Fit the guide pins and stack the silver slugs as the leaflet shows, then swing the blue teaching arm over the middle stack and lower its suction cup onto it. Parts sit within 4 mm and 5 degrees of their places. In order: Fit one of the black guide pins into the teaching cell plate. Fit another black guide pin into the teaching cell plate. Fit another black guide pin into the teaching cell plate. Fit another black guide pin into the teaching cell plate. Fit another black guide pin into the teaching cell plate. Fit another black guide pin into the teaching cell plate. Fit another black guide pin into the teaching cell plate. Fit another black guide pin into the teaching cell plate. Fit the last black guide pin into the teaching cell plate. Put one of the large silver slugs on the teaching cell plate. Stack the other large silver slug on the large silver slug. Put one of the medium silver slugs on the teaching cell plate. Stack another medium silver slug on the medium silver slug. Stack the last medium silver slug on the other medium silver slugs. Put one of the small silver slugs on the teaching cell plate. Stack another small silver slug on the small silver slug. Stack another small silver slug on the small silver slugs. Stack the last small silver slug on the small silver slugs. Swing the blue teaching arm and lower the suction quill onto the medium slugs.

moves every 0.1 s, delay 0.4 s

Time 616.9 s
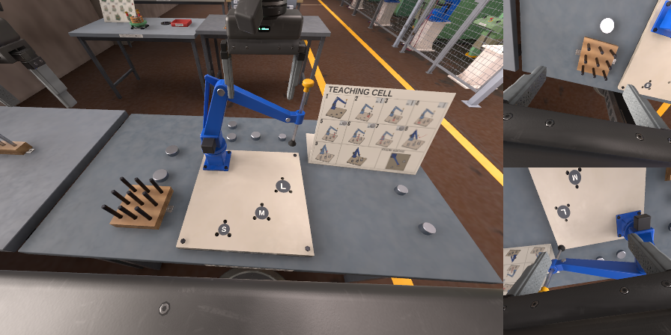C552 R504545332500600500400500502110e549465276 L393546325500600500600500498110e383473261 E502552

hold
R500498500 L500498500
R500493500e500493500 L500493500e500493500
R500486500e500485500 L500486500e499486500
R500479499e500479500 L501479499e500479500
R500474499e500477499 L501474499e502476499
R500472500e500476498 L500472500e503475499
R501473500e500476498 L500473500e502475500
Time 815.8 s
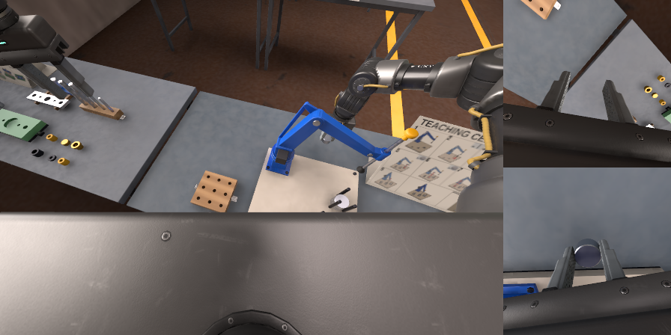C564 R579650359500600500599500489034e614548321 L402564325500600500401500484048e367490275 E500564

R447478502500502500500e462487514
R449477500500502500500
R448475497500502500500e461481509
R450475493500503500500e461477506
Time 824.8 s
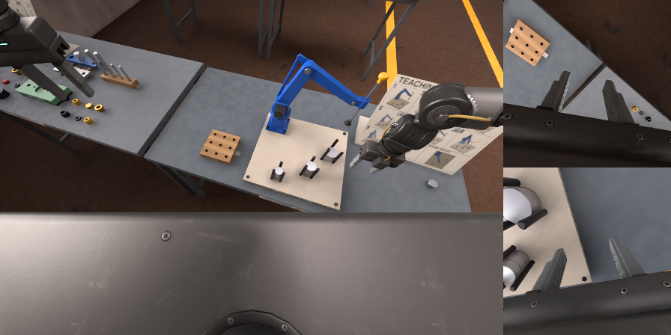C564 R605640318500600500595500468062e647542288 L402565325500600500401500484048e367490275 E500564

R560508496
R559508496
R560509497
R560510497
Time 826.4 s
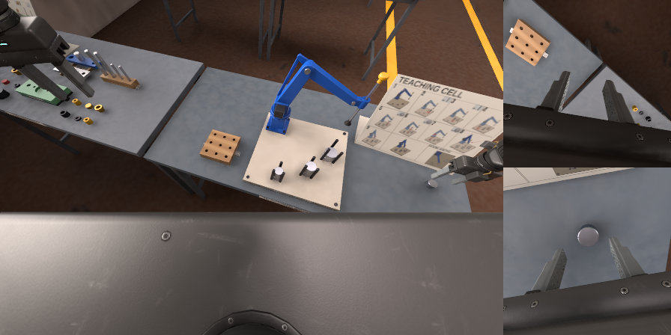C564 R690654313500600500595500468062e654553272 L402565325500600500401500484048e366490275 E500564

R501512502
R502520502
R502525502
R501525501
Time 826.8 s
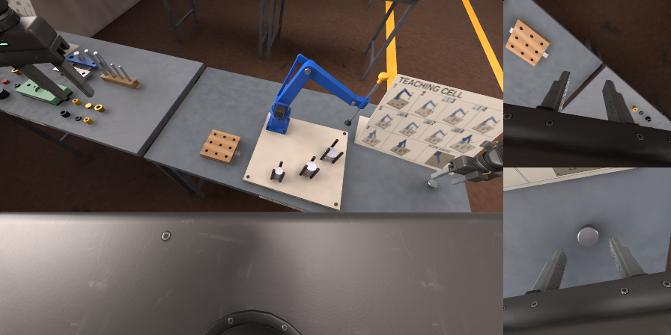C564 R690654313500600500595500468062e654553272 L402565325500600500401500484048e367490275 E500564

R500521500
R500513500500500500500
hold
hold
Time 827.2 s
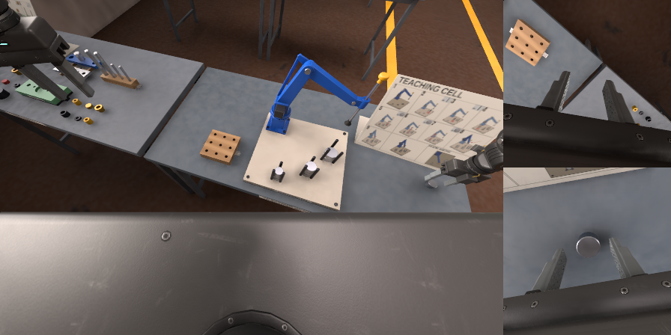C564 R691662314500600500595500468062e651558276 L402565325500600500401500484048e367490275 E500564

R500500499
R500500499500500500460
R501500500500500500460
R501500500500500500460
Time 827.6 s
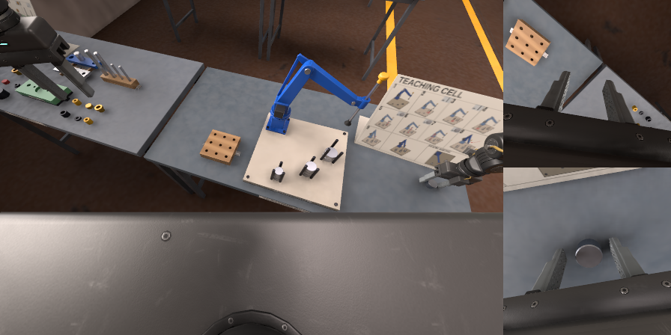C564 R691667314500600500595500468062e649563279 L402565325500600500401500484048e367490275 E500564

R500500500500500500460
R500500500500500500490
R500500500500500500490
R500500500500500500490
hold
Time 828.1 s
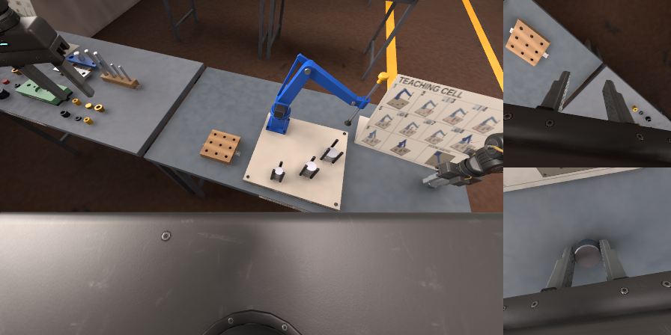C564 R691667314500600500595500468035e649563279 L402565325500600500401500484048e367490275 E500564

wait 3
R500490499
R498480500
R489477501
R476481501
R460485501
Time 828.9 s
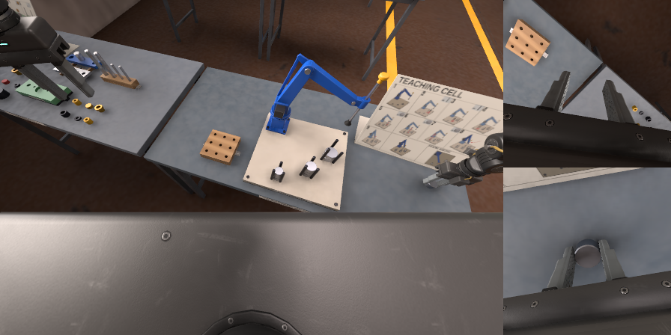C564 R691667314500600500595500468034e649563279 L402565325500600500401500484048e367490275 E500564

R449486502
R443487503
R442487503
R442488503
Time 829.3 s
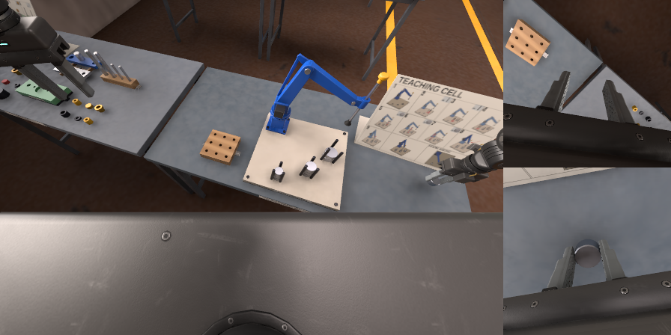C564 R684659314500600500595500468034e653555273 L402565325500600500401500484048e367490275 E500564

R441488503
R441489502
R442489502e498495511
R441488503
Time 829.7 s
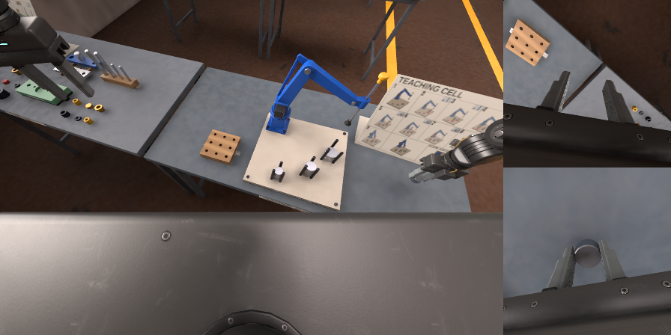C564 R662653315501600500595500468034e656550264 L402565325500600500401500484048e367490275 E500564

R442488503
R442488503
R441488502
R441487502e484496538
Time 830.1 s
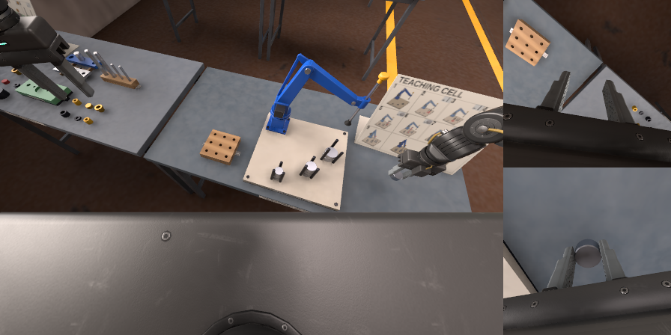C564 R638648316500600500595500468034e656549265 L402564325500600500401500484048e367490275 E500564

R441488502e481495541
R442488503e476494545
R442489503
R441489503
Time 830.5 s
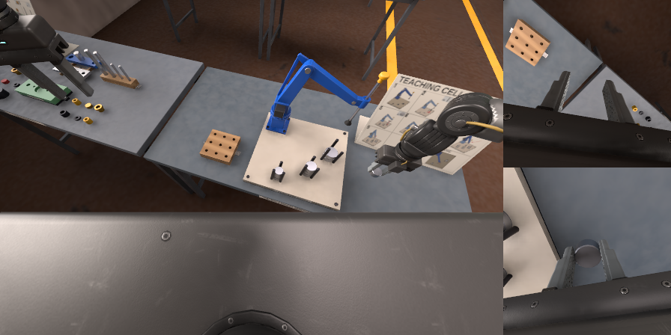C564 R614643316500600500595500468034e653548275 L402564325500600500401500484048e367490275 E500564

R442491502e459489551 Le500500499
R441492502e452486551
R441493502e447489548
R441494502
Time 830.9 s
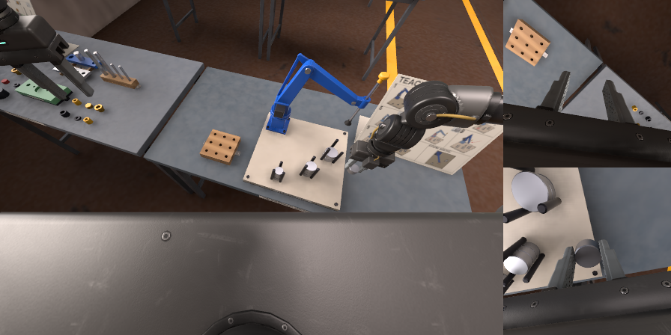C564 R591639317500600500595500468034e643546293 L402564325500600500401500484048e367490275 E500564

R442495502
R441497502e437492535
R441498502e434488530
R441498503e435492524
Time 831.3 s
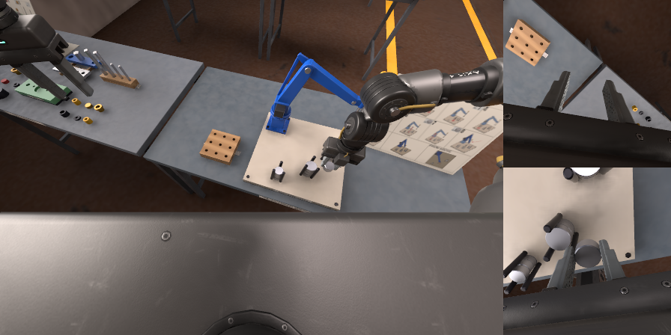C564 R567635318500600500595500468034e624541313 L402564325500600500401500484048e367489275 E500564

R445499502e442498517
R455498502
R470501500
R484501500
